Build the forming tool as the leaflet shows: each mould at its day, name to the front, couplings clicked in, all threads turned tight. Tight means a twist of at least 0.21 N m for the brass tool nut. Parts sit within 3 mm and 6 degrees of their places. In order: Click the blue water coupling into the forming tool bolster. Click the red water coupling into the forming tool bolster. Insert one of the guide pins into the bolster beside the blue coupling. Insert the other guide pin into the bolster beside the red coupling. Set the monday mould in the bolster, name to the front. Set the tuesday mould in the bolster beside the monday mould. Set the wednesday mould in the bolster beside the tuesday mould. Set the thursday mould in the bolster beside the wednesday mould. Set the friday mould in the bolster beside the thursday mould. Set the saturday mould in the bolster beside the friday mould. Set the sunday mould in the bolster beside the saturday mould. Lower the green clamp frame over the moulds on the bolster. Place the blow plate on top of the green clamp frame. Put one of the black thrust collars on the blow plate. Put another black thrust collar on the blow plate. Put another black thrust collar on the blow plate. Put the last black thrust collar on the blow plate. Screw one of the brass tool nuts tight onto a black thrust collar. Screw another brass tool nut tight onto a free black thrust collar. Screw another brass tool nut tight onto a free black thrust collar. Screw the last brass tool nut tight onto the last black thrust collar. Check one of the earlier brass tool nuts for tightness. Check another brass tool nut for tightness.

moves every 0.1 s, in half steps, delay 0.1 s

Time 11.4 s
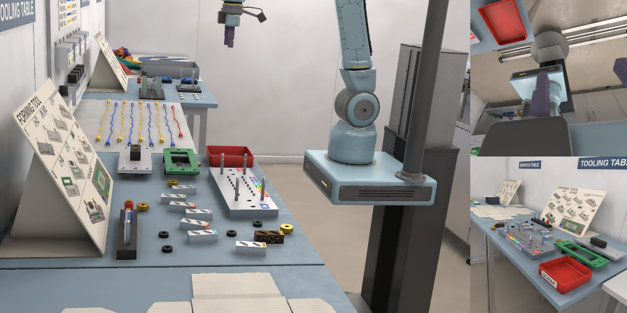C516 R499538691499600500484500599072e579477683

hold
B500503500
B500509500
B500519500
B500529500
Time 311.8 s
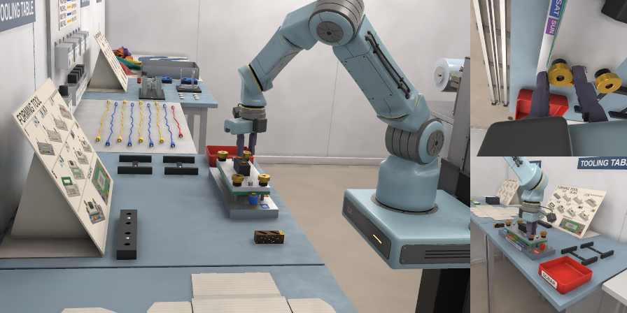C516 R516601608499600500420499440027e553507550

hold
R500500500500500500500
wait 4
R500500500500500500510
R500500500500500500508
hold
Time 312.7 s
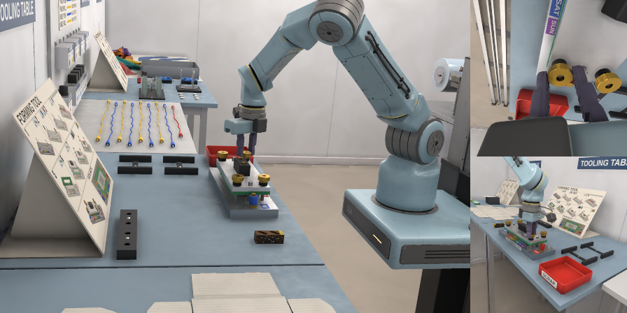C516 R516601608499600500420500440035e553507550

hold
R498500503500472500500
R496500509500430500500
R494500513500400500500
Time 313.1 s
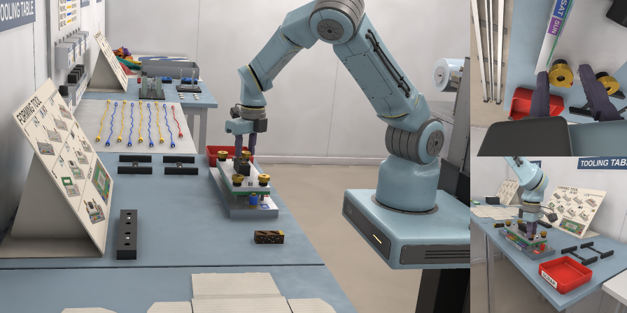C516 R516601609500600500436500423035e554504554

R489500509500388500500
R485500504500386500500
R484500501498388499500
R484500499498390499500
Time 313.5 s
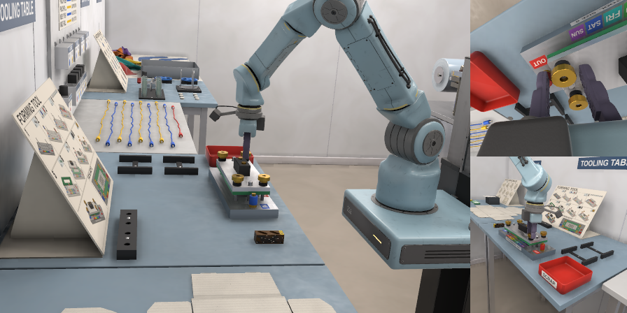C516 R513601610500600500505500400035e556499563

R485500494500388500500
R487500491500386500500
R489498488498388499500
R490500486498388499500
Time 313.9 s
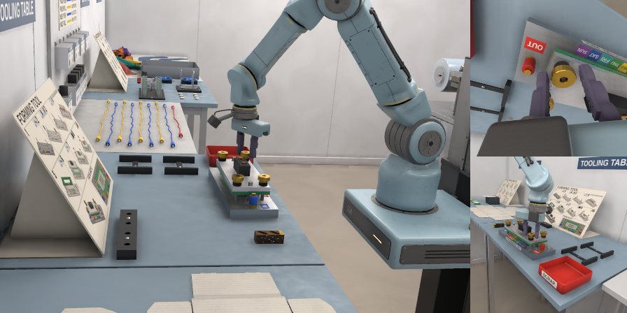C516 R510601608500600500584500446035e559494575

R494500484499388502500
R499500484499388502500
R503500485498388499500
R504500483498386499500
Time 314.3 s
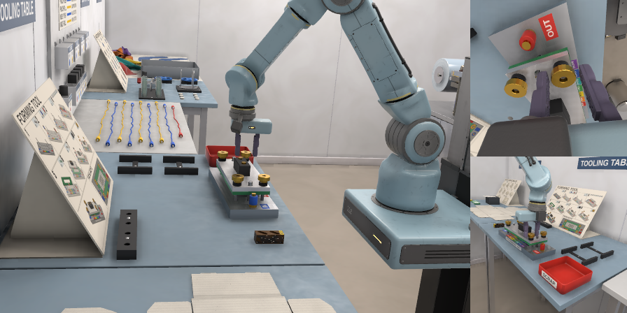C516 R509601605500600500596500527035e561491582

R507500486500388500500
R514500487500388500500
R514500490500390500500
R515500493500388500500
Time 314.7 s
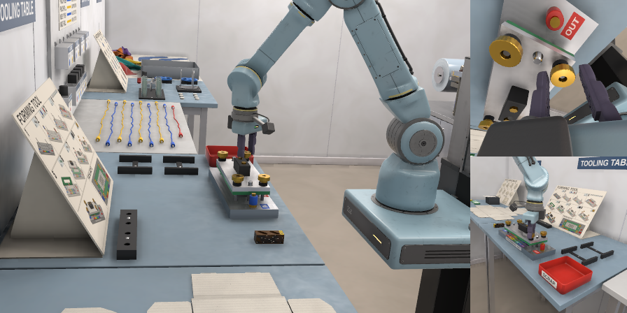C516 R512601602500600500543500590035e565489589

R515500496500388500500
R516500501498388499500
R517500504498388499500
R514500507499388502500
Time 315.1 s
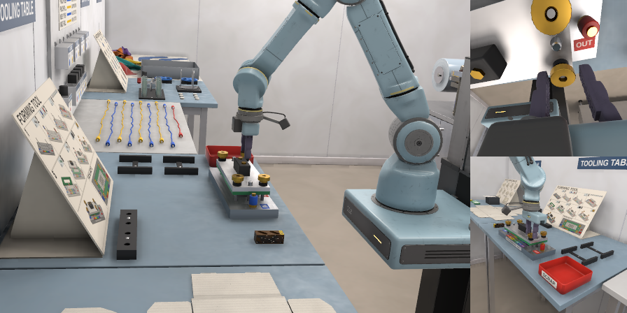C516 R515601602500600500462500592035e567488596

R513500509499388502500
R513500514500388500500
R507500515500388500500
R506498516498386499500
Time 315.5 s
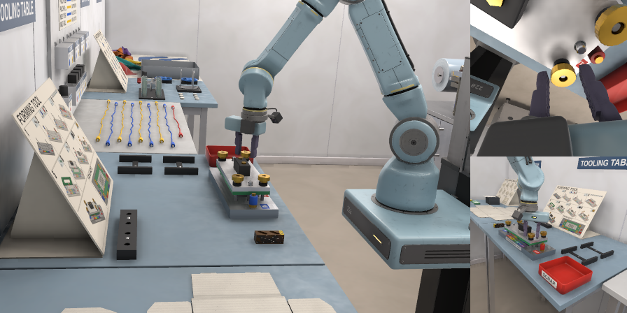C516 R517601604500600500409499542035e570488601

R503500517498388499500
R497500515499390502500
R493500514499386502500
R488500514500386500500
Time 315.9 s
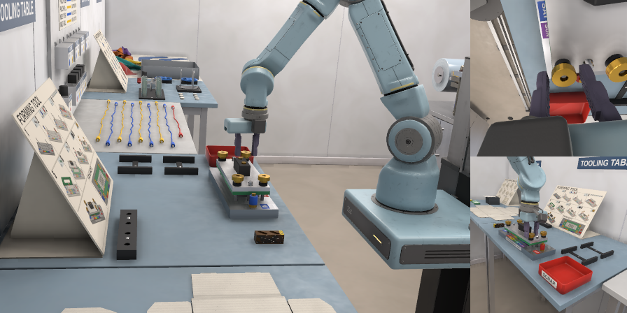C516 R517601608499600500413500450035e572489612

R486500510500388500500
R489500505498410499500
R495500504498454499500
R497502501500486500500
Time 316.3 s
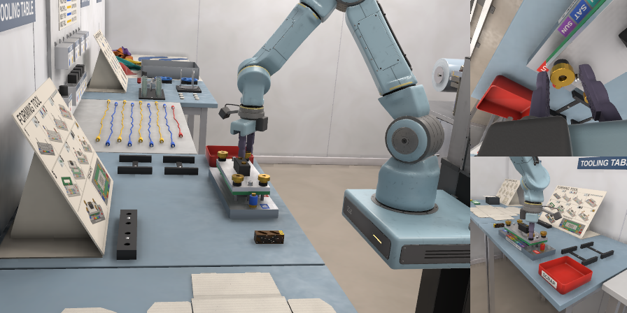C516 R515601609500600500459500409035e571491619

hold
hold
R502500501500502500465
hold
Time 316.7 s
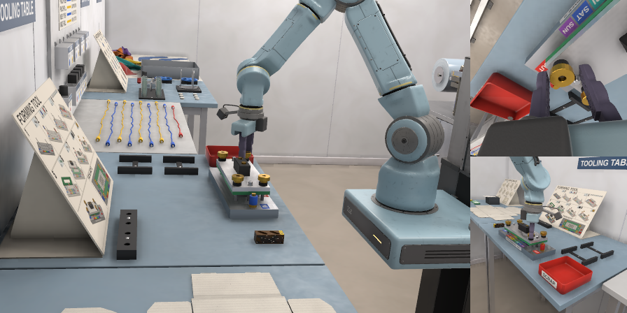C516 R515601609500600500459500409033e571491619

hold
hold
hold
hold
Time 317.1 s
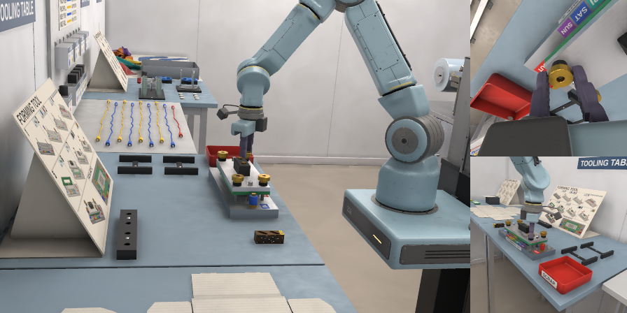C516 R515601609500600500459500409027e571491619

R503498502500522500500
R508498496500566500500
R508498491500600500500
R508498488500612500500
